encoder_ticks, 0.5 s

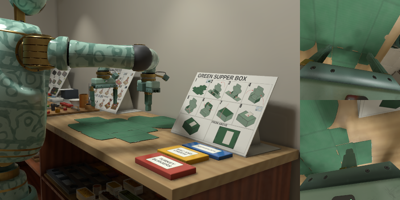R joints 97 29 -90 81 122 -107 88, 573 -160 111, 0 0 -100, -4 -100 0, 0. L joints 98 27 -91 99 120 -107 14, 497 92 114, 1 0 -100, -100 3 -1, 110. Torso joints 267. Base. Camera -249 -1223 327, 61 78 -13, 79 -62 0
3155,2379,1028,2966,3433,828,3048,0,3160,2355,1017,3173,3418,833,2212,110,267,0,0,2048

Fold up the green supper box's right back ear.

3039,2343,1046,2833,3303,932,2908,0,3037,2306,1003,3084,3274,909,2141,110,267,0,0,2048
